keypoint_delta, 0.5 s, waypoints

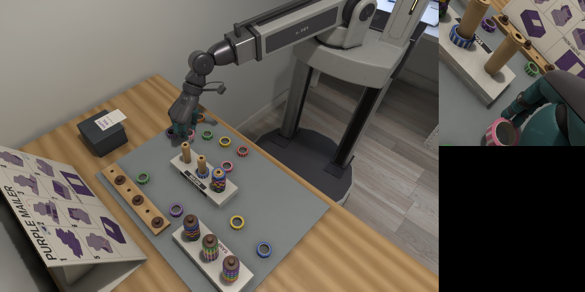R -112 748 683, 0 100 0, -57 0 -82, 31, tips 15 21 122, 24 66 123, 6 66 122, -8 29 71, -17 31 61. Base. Camera 805, -1 77 64, 100 1 0

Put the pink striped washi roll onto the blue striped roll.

R526405427495500485503500513t501506499i499494499m500498500r500499495l500500498 B500500500
